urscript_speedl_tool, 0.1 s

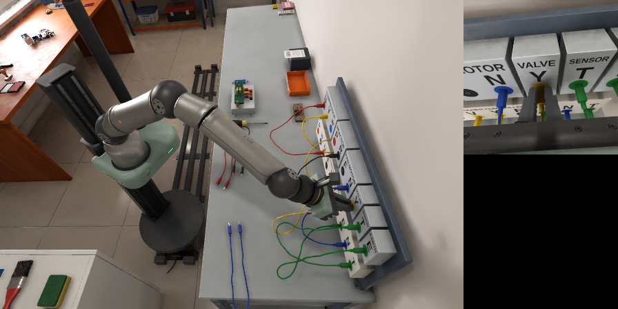R 253 670 320, 81 59 -2, -2 0 -100, 11. Base. Camera 1710, -8 79 61, 99 10 0

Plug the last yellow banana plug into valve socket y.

speedl(in_tool([-0.016, 0.000, -0.022, -0.02, -0.01, 0.03]), a=5)
rq_move(255)
set_base([0.000, 0.000, 0.00])
